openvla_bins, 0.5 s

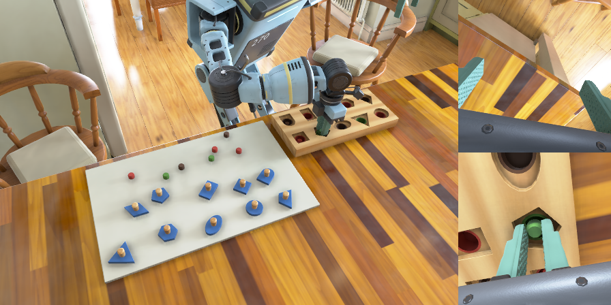R 298 -76 1154, 0 67 74, 37 69 -62, 17. L 630 -513 1280, 0 67 74, 73 -51 46, 110. Base. Camera 853, 0 -67 -74

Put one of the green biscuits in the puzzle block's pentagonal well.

128 131 131 128 128 128 47 128 128 128 128 128 128 255 128 128 128
